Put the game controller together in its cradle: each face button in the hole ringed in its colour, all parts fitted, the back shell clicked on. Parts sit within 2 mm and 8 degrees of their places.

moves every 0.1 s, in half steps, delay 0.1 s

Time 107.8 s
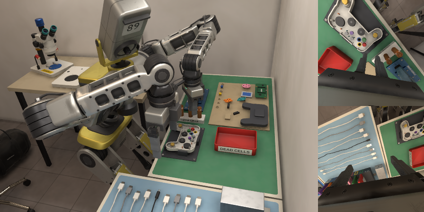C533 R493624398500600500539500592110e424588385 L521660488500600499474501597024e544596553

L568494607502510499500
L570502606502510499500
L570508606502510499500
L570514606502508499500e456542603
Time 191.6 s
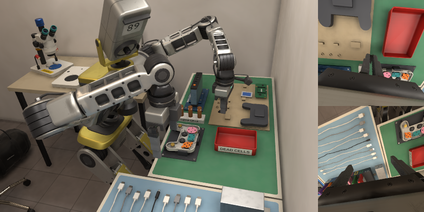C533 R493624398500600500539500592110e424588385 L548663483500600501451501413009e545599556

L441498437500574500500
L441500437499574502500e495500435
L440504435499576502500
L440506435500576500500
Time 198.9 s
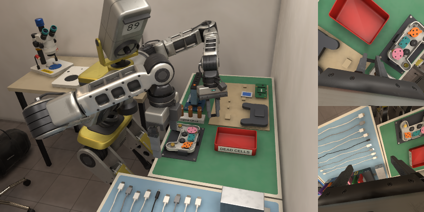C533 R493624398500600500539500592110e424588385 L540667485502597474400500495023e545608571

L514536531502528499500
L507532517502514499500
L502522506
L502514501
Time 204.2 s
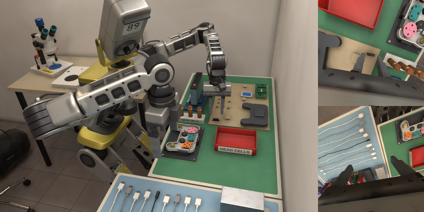C533 R493624398500600500539500592110e424588385 L544671495497599485402500518034e545611575

L500520500514500498500
L499520502506500498500
L500512500
hold
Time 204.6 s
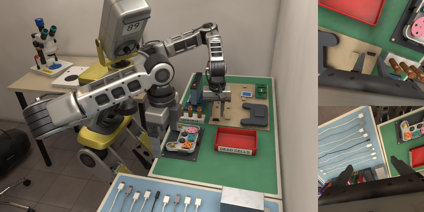C533 R493624398500600500539500592110e424588385 L544674495500600500402500518034e547609566

L500502500
hold
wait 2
L498504501501500502500
L498510501
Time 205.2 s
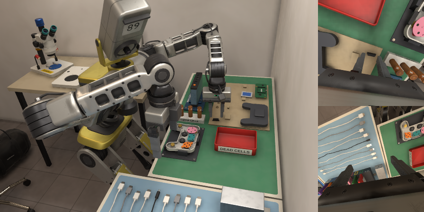C533 R493624398500600500539500592110e424588385 L544675495500600500402500518034e547610566

L498516499
L498516499498500501500
L500514500
L501512502
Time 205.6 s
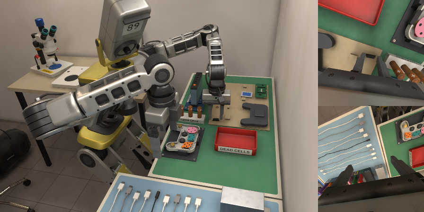C533 R493624398500600500539500592110e424588385 L544678495499600500402499518034e547611566

L500510500
L500508500
hold
L500502500
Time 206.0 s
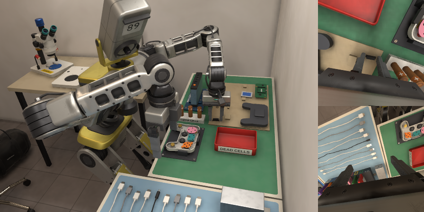C533 R493624398500600500539500592110e424588385 L544680495499600500402499518034e547612566

L500500500500500500490
hold
hold
hold
L500500500500500500495
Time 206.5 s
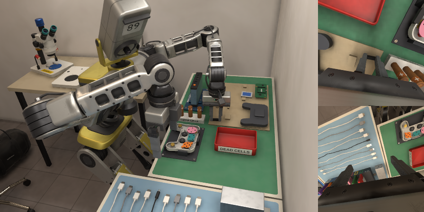C533 R493624398500600500539500592110e424588385 L544680495499600500402499518024e547612566

hold
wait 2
L500490500
L500476500
L501458504499504498500
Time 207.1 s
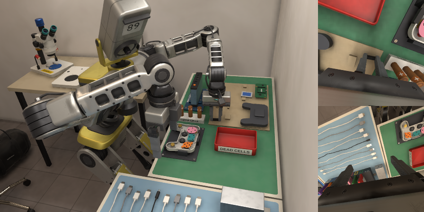C533 R493624398500600500539500592110e424588385 L544680495499600500402499518023e547612566

L504448513499510498500
L514450540502530499500e485478540
L521466563502546501500e480488563
L518500559501542502500
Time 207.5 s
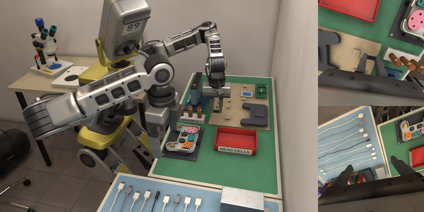C533 R493624398500600500539500592110e424588385 L545670499500600500404500528023e545608571

L513532542500530500500
L507542523502518499500
L503534510
L501522502
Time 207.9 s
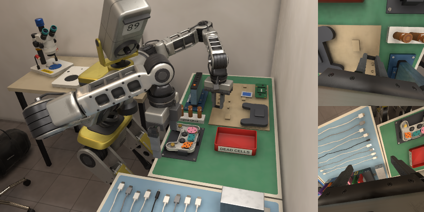C533 R493624398500600500539500592110e424588385 L548673508500600500414500550023e543611580

L500512500
hold
hold
hold
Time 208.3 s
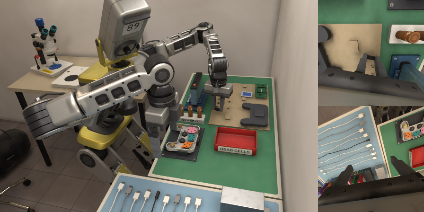C533 R493624398500600500539500592110e424588385 L548677509500600500414500550023e543612580

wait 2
L499506498
L499512498
L500516500
L500514500
L500510500
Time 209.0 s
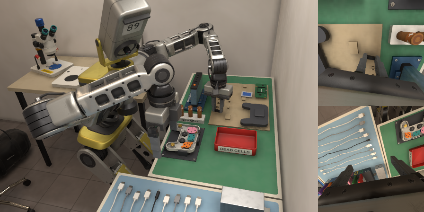C533 R493624398500600500539500592110e424588385 L548679508500600500414500550023e543613579

L500506500
hold
hold
hold
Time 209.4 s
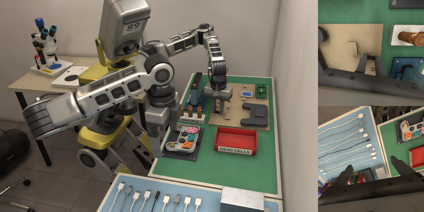C533 R493624398500600500539500592110e424588385 L548680508500600500414500550023e544614579

L500500500500500500510
hold
L500500500500500500507
hold
hold
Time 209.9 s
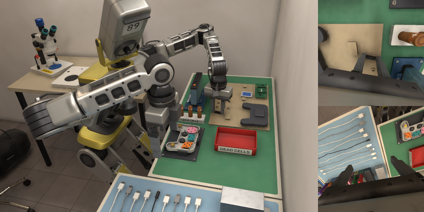C533 R493624398500600500539500592110e424588385 L548680508500600500414500550032e544614579

hold
L500494500
L500482500
L500470500496500501500
L499460498489500505500
L499466498475500514496
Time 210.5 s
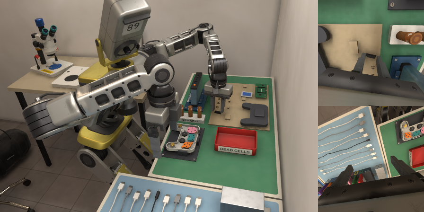C533 R493624398500600500539500592110e424588385 L548677508500600499414500550032e543613580

L499482498458500526500
L498494499445500534500
L498496499440500535500
L499494498440500535500
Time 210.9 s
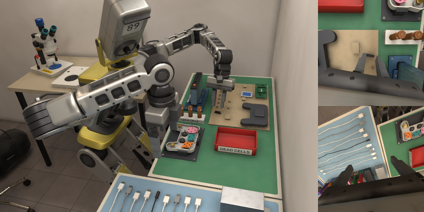C533 R493624398500600500539500592110e424588385 L548672508483595472414500551028e537618593

L499494498440500535500
L502494499445500532500e472528532
L502496501454500527500
L502500501466500519500
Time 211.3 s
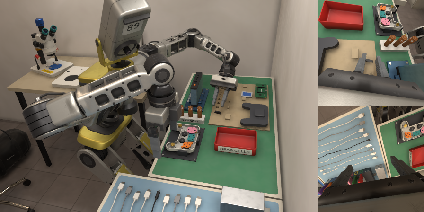C533 R493624398500600500539500592110e424588385 L548671508462567436414499551028e529626603

L500508500478500511500
L498512501487500506500
L498510501
L500508500
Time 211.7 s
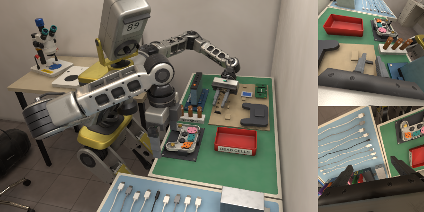C533 R493624398500600500539500592110e424588385 L548672508457550425414500550028e528630604

hold
hold
hold
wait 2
L498490501504500499500
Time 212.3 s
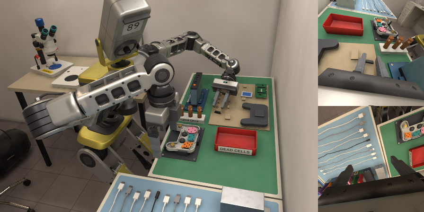C533 R493624398500600500539500592110e424588385 L548673508456550425414500550028e528630604

L498482501507500496500
L499488498521502487500
L499498498538502480506
L497504497554500471500
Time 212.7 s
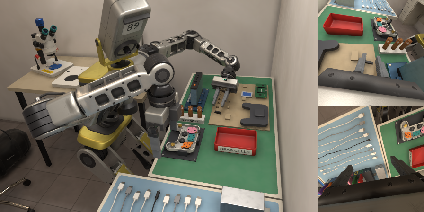C533 R493624398500600500539500592110e424588385 L548671508459561432414500551030e529627603

L499508498562500464500e533456463
L502508501567498459500e542450445
L505504503567498459500e547446427
L505502503558498465500
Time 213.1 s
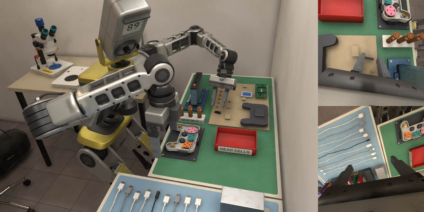C533 R493624398500600500539500592110e424588385 L548672508477590462414500551034e535620596

L503502503548498473500
L501508504534498481500
L501512502519500488500
L500514500509500495500
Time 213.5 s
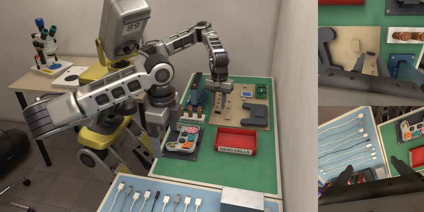C533 R493624398500600500539500592110e424588385 L548673508498600496413500550034e542612582

L500512500
hold
hold
hold
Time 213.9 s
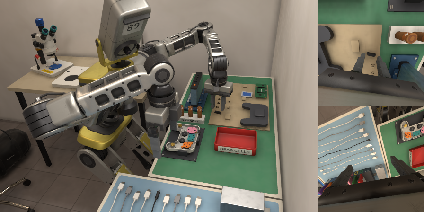C533 R493624398500600500539500592110e424588385 L548675508500600500413500550034e543612580

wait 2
L498506501500502500500
L498510501
L498514501
L500516500
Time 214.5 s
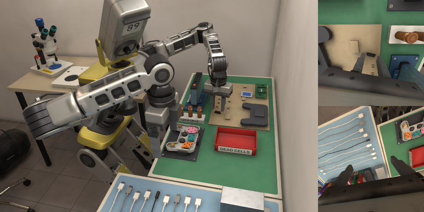C533 R493624398500600500539500592110e424588385 L548676508500600500414500550034e543612580

L500516500500502500500
L500514500
L500510500
L500506500
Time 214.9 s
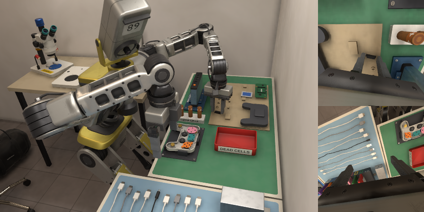C533 R493624398500600500539500592110e424588385 L548679509500600500414500551034e543614580

L500504500
hold
hold
L500500500500500500490
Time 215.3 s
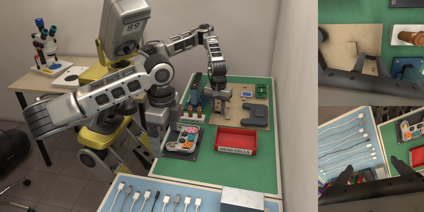C533 R493624398500600500539500592110e424588385 L548680509500600500414500551034e544614580

hold
hold
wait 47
L500500500500500500495
hold
